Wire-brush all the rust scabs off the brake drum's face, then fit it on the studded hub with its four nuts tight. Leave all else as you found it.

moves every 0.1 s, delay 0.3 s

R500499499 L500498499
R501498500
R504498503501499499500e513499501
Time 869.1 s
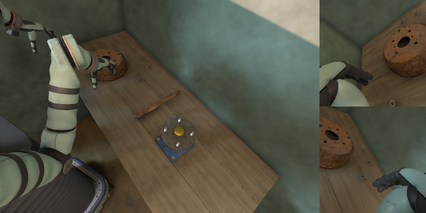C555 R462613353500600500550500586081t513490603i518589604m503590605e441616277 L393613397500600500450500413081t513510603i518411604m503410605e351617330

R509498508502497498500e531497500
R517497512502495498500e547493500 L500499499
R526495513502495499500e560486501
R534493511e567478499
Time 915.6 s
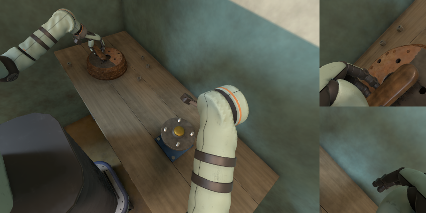C555 R554605306500600500579500561081t513490603i518589604m503590605e522592226 L440637419500600500428500431024t513478604i520443605m501441606e377613351

L497501535t508463481i498526489
L498501533i501528488
L512501507500503500500i499527489m502512496
L527501479500507500500i496524490m501512495
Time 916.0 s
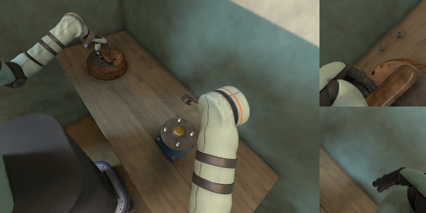C555 R554605306500600500579500561081t513490603i518589604m503590605e522592226 L445637425500600500431500428023t516478604i518442605m501442605e381611356

L533501463500509500500i499526489
L528501464501509500500i501528488
L506501490500506500500i504531486m502510496
L482501520
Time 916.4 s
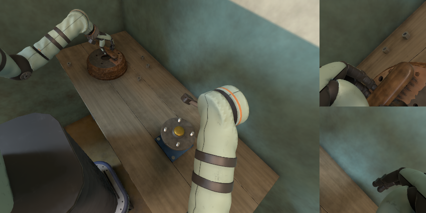C555 R554605306500600500579500561081t513490603i518589604m503590605e522592226 L454637420500600499425500434022t517477604i512442605m501443605e386611356

L470501535i500529488
L467501538t500463481i499527488
L467501537i498526489m501511496e492489516
L472501531e496490513
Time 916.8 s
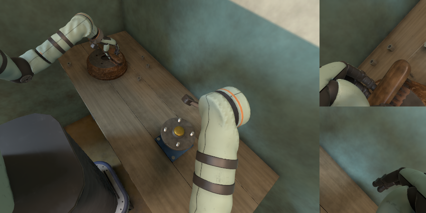C555 R554605306500600500579500561081t513490603i518589604m503590605e522592226 L451637424500600499421500438023t519478604i519442605m502443605e383609359

L494501506501501500500t499464482i502530487
L517501478501502500500i504531486m502509497
L527501464500503501500
L529501460500503501500t497464481i500529487
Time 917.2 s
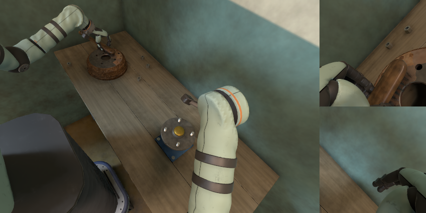C555 R554605306500600500579500561081t513490603i518589604m503590605e522592226 L442637435501600500421500439021t520477603i513441605m501444604e381606364

L529501460500503500500i499528488m501511495
L524501465500503500500i498526489m500513495
L504501491499504500500
L483501520499505500500t506463482i500528488e495493511
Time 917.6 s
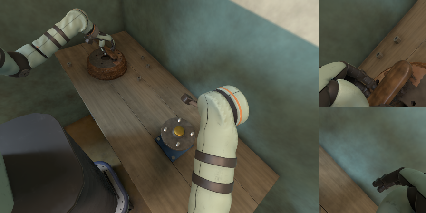C555 R554605306500600500579500561081t513490603i518589604m503590605e522592226 L454637419500600500419500442024t514478604i520442605m502441605e384611357

L473501536499505500500i504531486m502512496
L472501540500504500500t503463481i502530487m503510496
L474501541500504500500i498526490m502511496
L478501535500504500500
